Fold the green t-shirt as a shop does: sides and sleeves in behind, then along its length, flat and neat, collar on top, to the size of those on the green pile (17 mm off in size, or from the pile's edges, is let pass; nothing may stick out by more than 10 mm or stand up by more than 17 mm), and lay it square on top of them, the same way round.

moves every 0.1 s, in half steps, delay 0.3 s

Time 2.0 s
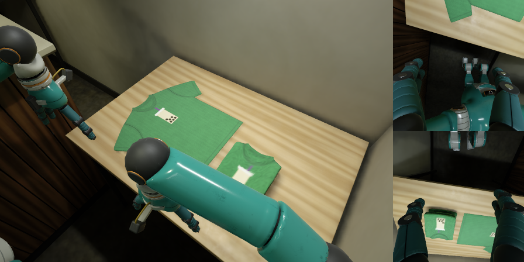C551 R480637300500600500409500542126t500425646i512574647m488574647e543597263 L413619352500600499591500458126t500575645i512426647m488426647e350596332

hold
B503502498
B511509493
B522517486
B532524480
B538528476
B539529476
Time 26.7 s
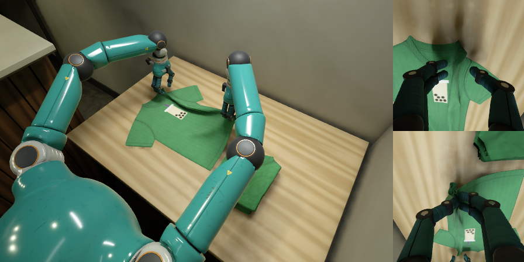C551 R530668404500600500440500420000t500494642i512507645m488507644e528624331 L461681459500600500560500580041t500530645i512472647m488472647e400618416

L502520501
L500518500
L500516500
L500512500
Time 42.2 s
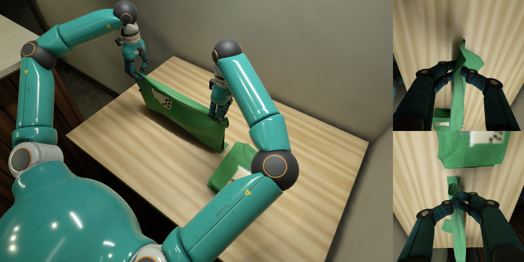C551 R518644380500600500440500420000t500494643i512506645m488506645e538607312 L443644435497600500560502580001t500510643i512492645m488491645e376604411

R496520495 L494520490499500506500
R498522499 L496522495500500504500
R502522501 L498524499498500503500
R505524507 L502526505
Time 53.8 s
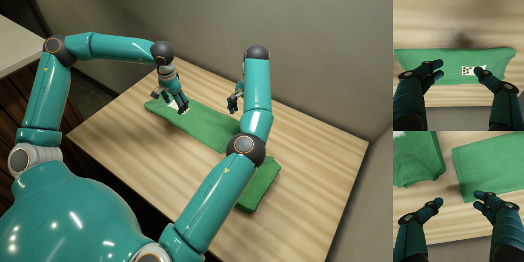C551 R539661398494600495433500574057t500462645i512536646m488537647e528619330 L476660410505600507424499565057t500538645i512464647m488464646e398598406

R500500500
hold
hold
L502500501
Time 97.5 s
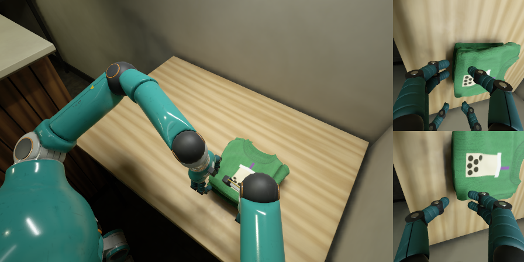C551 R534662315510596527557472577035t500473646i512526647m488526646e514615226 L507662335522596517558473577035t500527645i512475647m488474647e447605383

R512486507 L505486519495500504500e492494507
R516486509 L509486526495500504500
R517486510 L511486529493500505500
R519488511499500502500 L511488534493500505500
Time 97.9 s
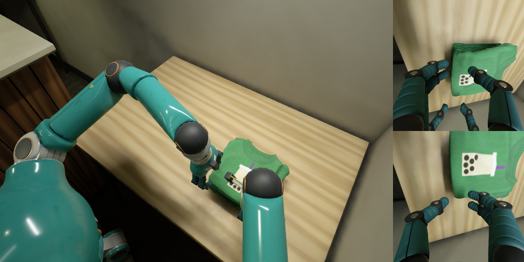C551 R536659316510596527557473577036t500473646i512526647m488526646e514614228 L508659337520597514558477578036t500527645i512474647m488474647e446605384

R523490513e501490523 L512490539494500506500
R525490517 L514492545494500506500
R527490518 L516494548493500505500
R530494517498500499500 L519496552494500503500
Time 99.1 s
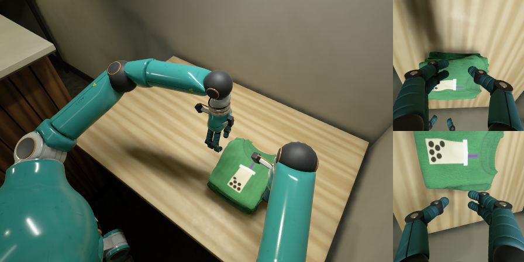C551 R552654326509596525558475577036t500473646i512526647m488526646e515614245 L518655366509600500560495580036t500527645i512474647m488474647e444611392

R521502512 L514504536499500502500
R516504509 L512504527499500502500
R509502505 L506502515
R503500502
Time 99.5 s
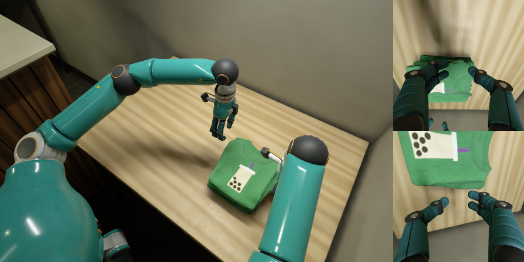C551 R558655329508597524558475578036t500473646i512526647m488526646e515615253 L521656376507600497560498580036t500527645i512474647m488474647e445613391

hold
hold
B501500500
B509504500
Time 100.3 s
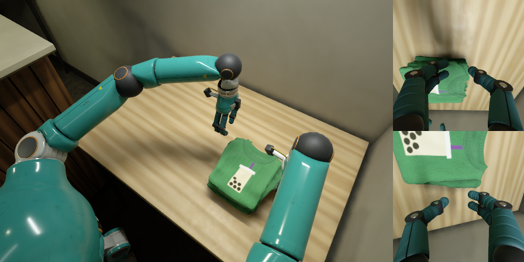C551 R562654332509596525558474577036t500473646i512526647m488526646e516616257 L524655382506600497560499580036t500527645i512474647m488474647e448614391

B534516501
B521509501
hold
hold
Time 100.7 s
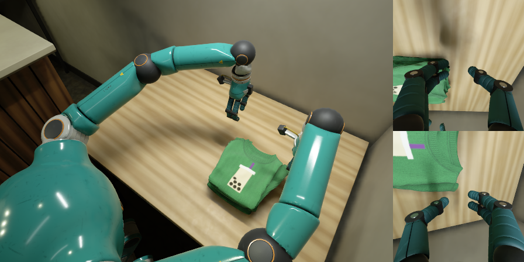C551 R574655349509597524558476578036t500473646i512526647m488526646e527616272 L536657399506600496560500580036t500527645i512474647m488474647e458614406

hold
hold
L502504504
hold
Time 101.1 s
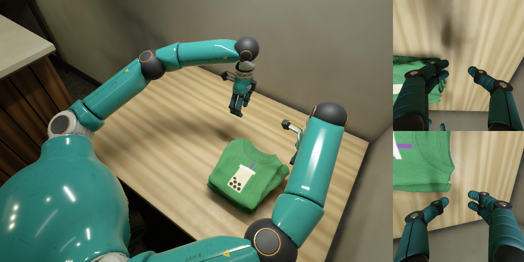C551 R576655351509597524558475578036t500473646i512526647m488526646e531615277 L538656401506600496560499580036t500527645i512474647m488474647e462614411

hold
L492500493500502500500
L486504488500504500500
L479506484500504500500
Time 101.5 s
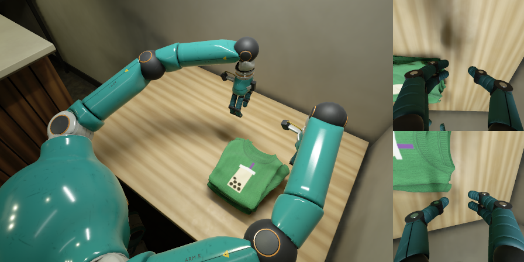C551 R576655352509597524558475578036t500473646i512526647m488526646e531615277 L538656402506600496560499580036t500527645i512474647m488474647e462614411

L473508478500506500500
L469510473499508497500
L468514471499508497500
L468518468500510500500
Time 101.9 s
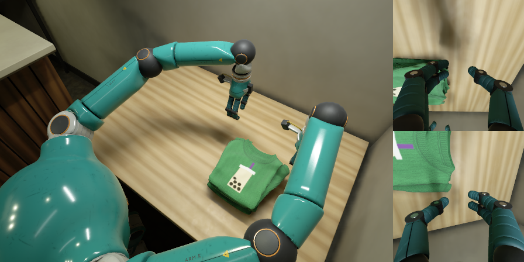C551 R576655352509597524558475578036t500473646i512526647m488526646e531615277 L534657399506600496562499579036t500527645i512474647m488474647e459614414

L469522466500510500500
L470524464498510499500
L471526465498510499500
L473528466498508499500
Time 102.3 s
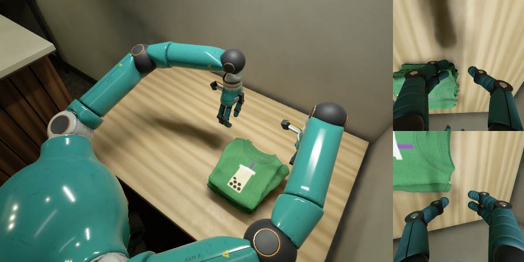C551 R576655352509597524558475578036t500473646i512526647m488526646e531615277 L527661392507600496567498574036t500527645i512474647m488474647e454614419

L477530468498508499500
L482532471500508500500
L485534473501508498500
L489534475499508497500
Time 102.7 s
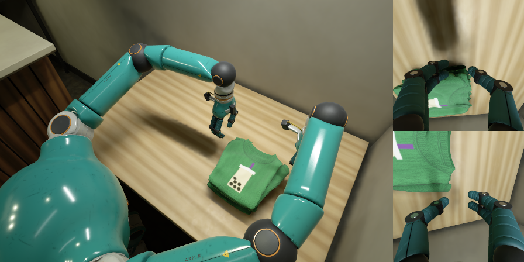C551 R576655352509597524558475578036t500473646i512526647m488526646e531615277 L521667385508600495572498570036t500527645i512474647m488474647e452616423

L491530479498506499500
L494524483500504500500
L496518486
L500510491500502500500
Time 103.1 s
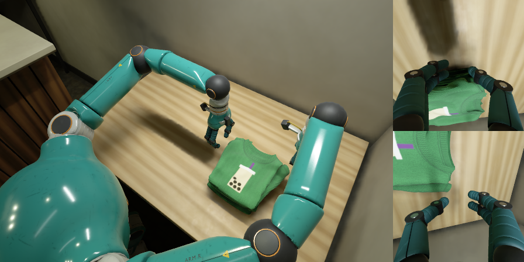C551 R576655352509597524558475578036t500473646i512526647m488526646e531615277 L518674379509599494576497565036t500527645i512474647m488474647e451618425

L507506492
L511504493
L512502491
L512500491
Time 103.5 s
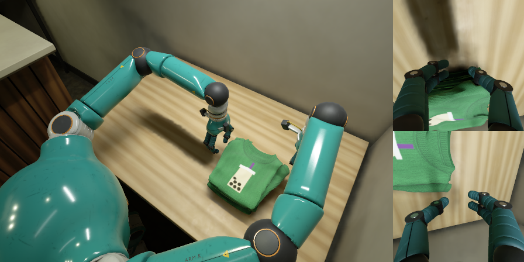C551 R576655352509597524558475578036t500473646i512526647m488526646e531615277 L518677376509599494577497564036t500527645i512474647m488474647e452620424

L512496491
L511494493
L508494493
L505496496
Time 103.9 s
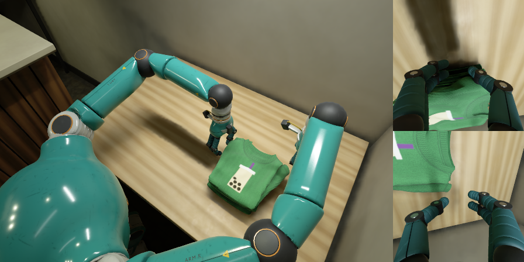C551 R576655352509597524558476578036t500473646i512526647m488526646e531615277 L520677374509599494577497564036t500527645i512474647m488474647e455620422

hold
hold
hold
L497498501
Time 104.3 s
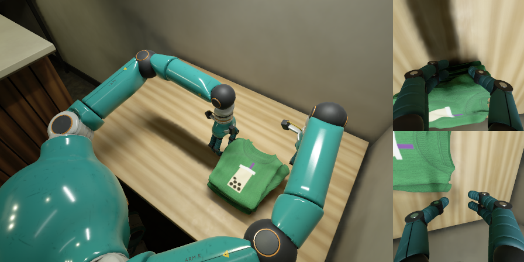C551 R576655352509597524558476578036t500473646i512526647m488526646e531615277 L522676373509599494577497564036t500527645i512474647m488474647e456620420

L495496502
L493494501
L494494499
L496494495
L497494494
L502494492e501490494
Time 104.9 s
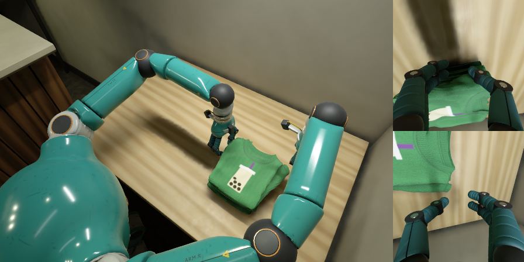C551 R576655352509597524558475578036t500473646i512526647m488526646e531615277 L521676373509599494577497564036t500527645i512474647m488474647e455620421

L508496491
L510498490
L509500492
L508498493
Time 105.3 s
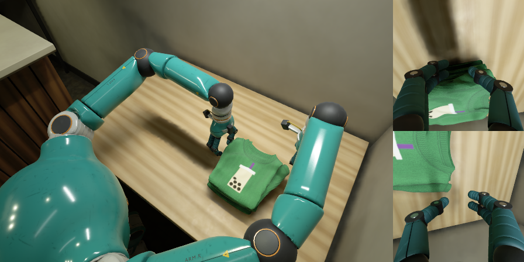C551 R576655352509597524558476578036t500473646i512526647m488526646e531616277 L521674372509599494577497564036t500527645i512474647m488474647e455618420

L508498493
L507500495
L505500496
hold
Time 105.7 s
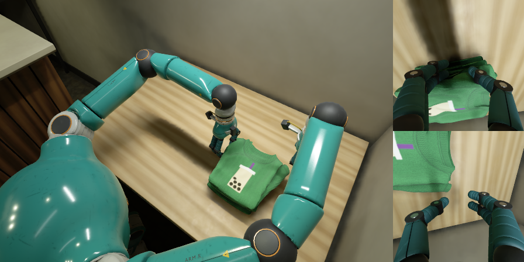C551 R576655352509597524558476578036t500473646i512526647m488526646e531616277 L523674370509599494577497564036t500527645i512474647m488474647e457618418

hold
hold
L498500503
L494496506
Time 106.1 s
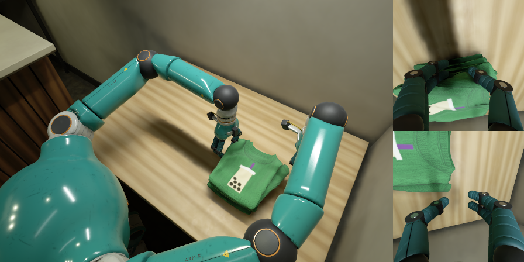C551 R576655352509597524558475578036t500473646i512526647m488526646e531616277 L524674369509599494577497564036t500527645i512474647m488474647e458618417

L492492507
L491486508
L493482508
L496476507
L499470506
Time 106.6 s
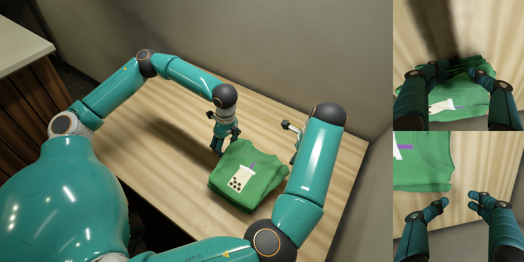C551 R576655352509597524558475578036t500473646i512526647m488526646e531616277 L523673370509599494577497564036t500527645i512474647m488474647e457618418

L501468507
L502468505
L502474504
L502486501
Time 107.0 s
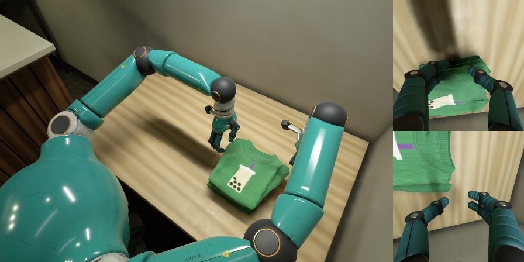C551 R576655352509597524558475578036t500473646i512526647m488526646e531616277 L522669372509599494577497564036t500527645i512474647m488474647e456616419

hold
L500498500
hold
B500499499
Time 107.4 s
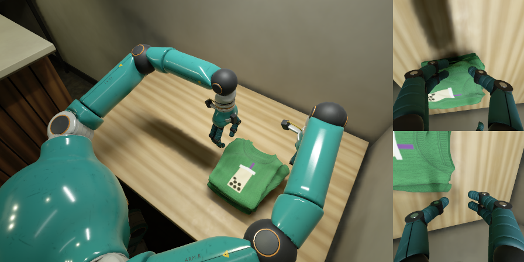C551 R576655352509597524558475578036t500473646i512526647m488526646e531616277 L522663373509599494577497564036t500527645i512474647m488474647e455613418

B505495493
B512487484
B518481477
B519480477
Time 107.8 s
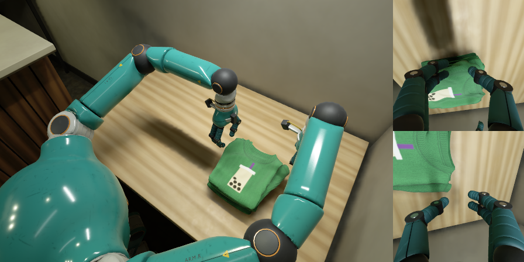C551 R576655352509597524558476578036t500473646i512526647m488526646e531616277 L522662373509599494577497564036t500527645i512474647m488474647e456613418

B513487484
hold
hold
L495498502498500499500
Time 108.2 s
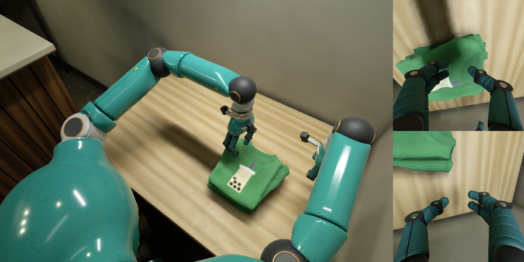C551 R588655338510597523562476574036t500473646i512526647m488526646e538616267 L535663363508599494580497559036t500527645i512474647m488474647e471613412

hold
hold
hold
hold
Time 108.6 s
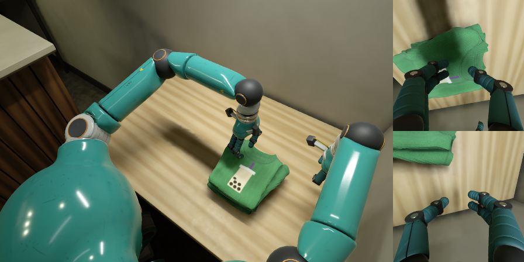C551 R589655337511597523563475574036t500473646i512526647m488526646e539616265 L536662361508599493581497559036t500527645i512474647m488474647e473613411

hold
L502500501
hold
R500500500500498500500t500501500 L500500500i500501500m500502500
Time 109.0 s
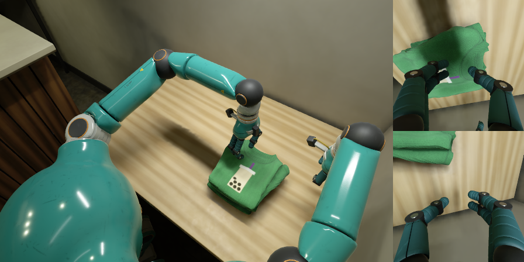C551 R589655336510597523563475574036t500473646i512526647m488526646e539616265 L537662361508599493581497559036t500527645i512474647m488474647e473613411

R500502500500494500500 L501500498500502500500t500496499i500504499m500505499
R500504500498490499500 L502500497501504498500t500499500i500501500m500501500
R498504499498486499500 L504500498503504499500t500495499i500504499m500504499
R497504501499482497500 L504498498503506499500t500499501i500501500m500501500
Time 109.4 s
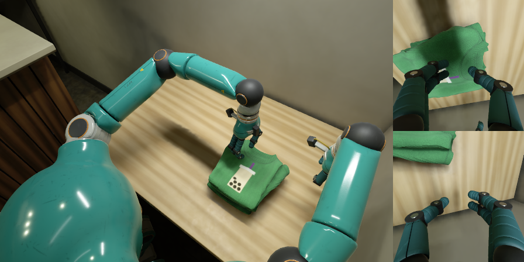C551 R589655336510597523562475575036t500473646i512526647m488526646e539616265 L537662361508599493581497558035t500527645i512474647m488475647e474613411

R498504499499480497500 L505498498503506499500t500498500i500502500m500503500
R500506500499480497500 L505498498503506499500t500501501i500500501m500499501
R499506502499478497500 L506500497503508499500m500499500
R497506501499476497500 L508500498503510499500
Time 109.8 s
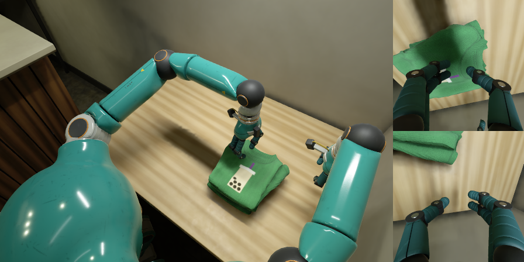C551 R589656336509597524553475581035t500474646i512526647m488526646e539616265 L538662361509599494583496555029t500523645i512477646m488478646e474613410

R497506501499474497500 L508498498503508499500
R498508499499472497500 L507498495503510499500
R497510501499470497500 L507498495503510499500
R497510501499468497500 L511498497503510499500
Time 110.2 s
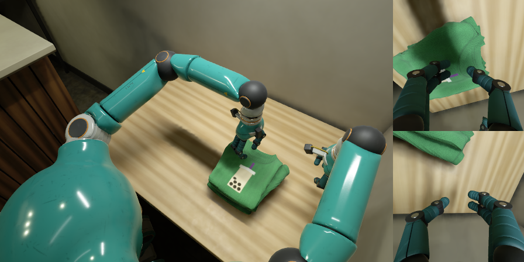C551 R588657336506597524538475589035t500474646i512526647m488526646e540618265 L539662360509600496586494550030t500524646i512477647m488477646e475613408

R497508501500468496500 L511498497503512499500
R498508499500466496500 L509500496504512498500
R498508499500466496500e501500503 L509500496504512498500
R497510501500464496500 L509500496503514499500
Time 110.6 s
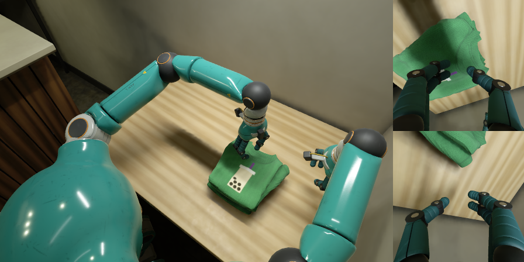C551 R588659337503597525515475596035t500474646i512526647m488526646e540620265 L541662359509600497590493543030t500524646i512477647m488477646e477613406

R497510501500464496500 L511498497504514500500
R497512498500464496500 L512500495505514498500
R496510500501462494500 L512500495504514498500
R497510501501462494500 L511500497503514499500
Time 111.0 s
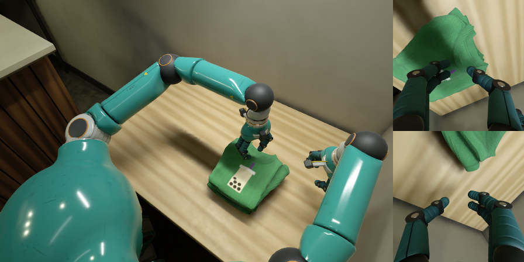C551 R587661337499597526489474596035t500474646i512526647m488526646e541620266 L543661359510599498594491534030t500524646i512477647m488477646e478614404

R497512501501462494500 L512500495504516500500
R496512500501462494500 L510500494504516500500
R496510500501462494500 L510498494505516498500
R496510500501462494500 L512498495504516498500
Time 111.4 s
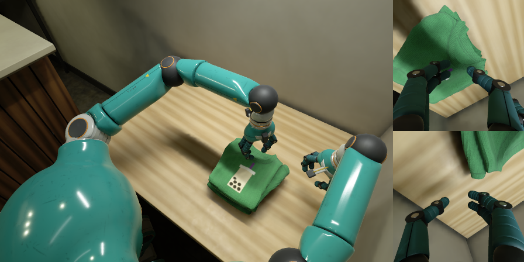C551 R586663337496597526462475589035t500474646i512526647m488526646e541623266 L546661358511599500597490523030t500524646i512477647m488477646e480614402

R496512500501462494500e501500503 L512500495503516499500
R497512501501462494500 L512502495504516500500
R496510502503462495500 L512502495504516500500
R495512502503462495500 L512500495504516500500
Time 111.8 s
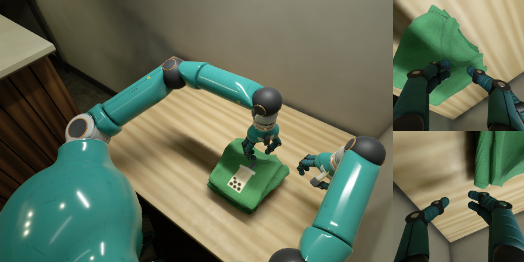C551 R585666336493597525437476574035t500474646i512526647m488526646e542625266 L548661357512599502599488511030t500524646i512477647m488477646e481614399

R496512500504464493500 L512500495504516500500
R496510500504464493500 L512500495505516498500
R497512498505464496500 L512502495505518498500
R496512500505464496500 L512502495504518500500
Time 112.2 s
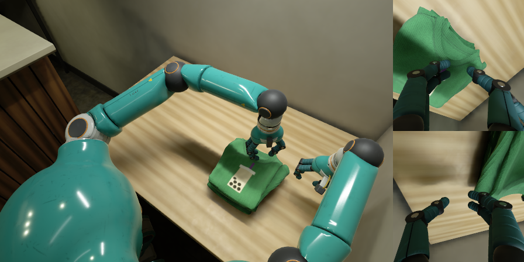C551 R584668337490596525420478555035t500474646i512526647m488526646e542626267 L551661356511599504599489500030t500524646i512477647m488477646e483614396

R496510500505464496500 L512502495504516500500
R496510500506466494500 L510504494504516500500
R497512501506468494500 L511504497503516499500
R497510501505468496500 L511504497504516500500
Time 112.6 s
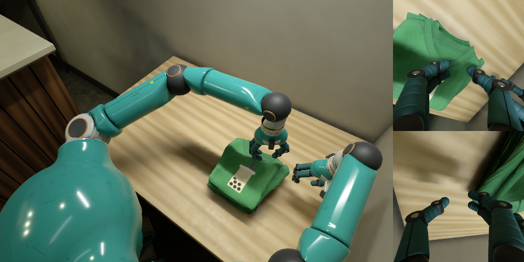C551 R583671337487596525406480527035t500474646i512526647m488526646e542628267 L554662355512599506598489485030t500524646i512477647m488477646e485615393

R496510500506468497500 L511504497504516500500
R496510500506468497500e499504497 L510504494504516500500
R496510500506470497500 L509504496504516500500
R497508501505472496500 L509504496503516502500
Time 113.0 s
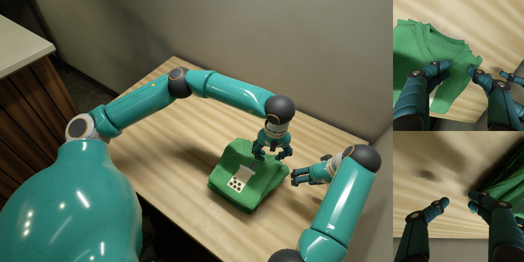C551 R582673337484595525401483502035t500474646i512526647m488526646e543631267 L556662354513599507596489473030t500524646i512477647m488477646e486615390

R497510501505472496500 L509506496502514501500
R497510501506474497500 L509506496503514499500
R496508500506476497500 L508504498504514500500
R497508498506476497500 L508504498504512500500
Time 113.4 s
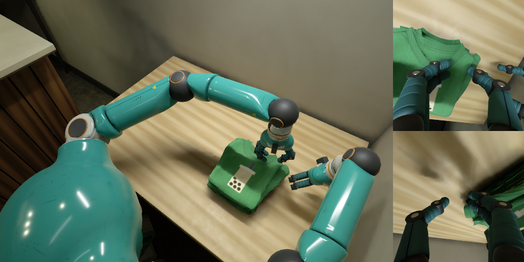C551 R581675337481595525403486479035t500474646i512526647m488526646e543632267 L558663353513599508592491461030t500524646i512477647m488477646e487616387

R497508498504476498500 L507504495503512499500
R497508501504478498500 L506504497502512501500
R497506501504482498500 L505504498502510501500
R498506499504484498500 L506504497502510501500
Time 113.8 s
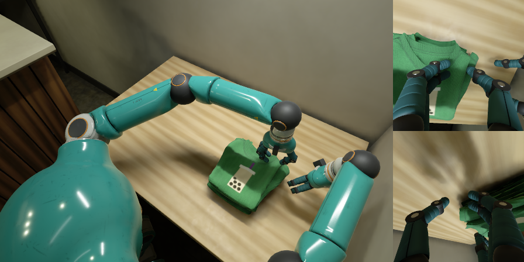C551 R581677336478594526409490461035t500474646i512526647m488526646e543634267 L560664352514599509587492452030t500524646i512477647m488477646e488617385

R498504499504484498500 L506504497503510499500
R498504499504484498500 L505504498503508499500
R497504501503486499500 L504504498502508501500
R499506502503490499500 L504502498502506501500
